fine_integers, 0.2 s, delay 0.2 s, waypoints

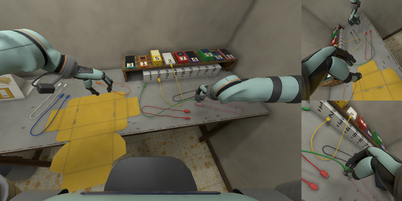R 431 -243 128, 1 1 -100, 99 -13 1, 8, tips 12 27 105, 20 48 105, 5 48 105. L 380 184 247, 0 0 -100, -49 87 0, 30, tips 13 -18 104, 20 -60 105, 6 -60 105. Base. Head 0 48. Camera 121 0 537, 59 0 -81, 0 -100 0
43123,-24307,12841,-23641,-20649,-184,776,1246,2748,10487,2021,4764,10519,491,4803,10512,37954,18368,24691,-8018,30352,-42,2972,1307,-1778,10424,1980,-6003,10488,581,-6016,10542,0,0,0,-12,8390

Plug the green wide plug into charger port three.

41648,-30978,13036,-23963,-20247,-19,0,1491,4595,9790,1790,3900,10249,452,4011,10123,37962,18419,24679,-8020,30350,-41,2876,1383,-1827,10419,1983,-6008,10486,583,-6010,10546,-31,22,-1,-11,8384
